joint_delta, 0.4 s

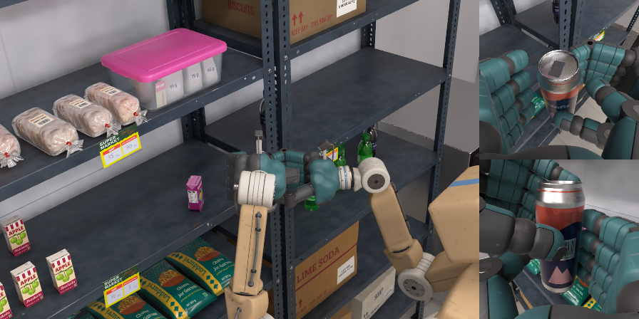R joints 44 3 119 39 -73 83, 616 29 1379, 68 73 -4, 73 -68 1, 51, tips 0 -40 180, 43 37 184, 14 37 184, -14 37 184, -43 37 184. L joints 64 27 109 59 -96 98, 613 48 1423, 61 -66 -43, -73 -68 1, 78, tips 0 52 180, 43 -51 184, 14 -51 184, -14 -51 184, -43 -51 184. Torso joints 589. Camera -362 987 2299, 64 -57 -52, -69 -72 -6

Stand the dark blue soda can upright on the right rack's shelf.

R488595510522532554485t500515497i500492499m500492499r500492499l500492499 L478638533613529543509t500506500i500496500m500496500r500496500l500496500
